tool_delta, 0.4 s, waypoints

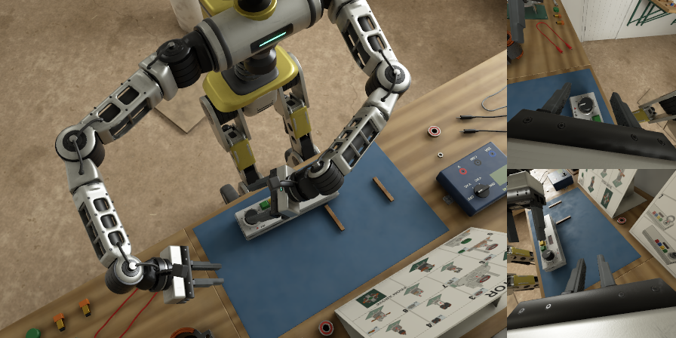R -165 947 230, 75 64 14, 19 0 -98, 22. L -84 959 404, -80 60 0, 0 0 100, 73. Base. Camera 1958, -8 89 46, 100 9 0

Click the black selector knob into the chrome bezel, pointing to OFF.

R500500500 L486500434500500500500 B500500500
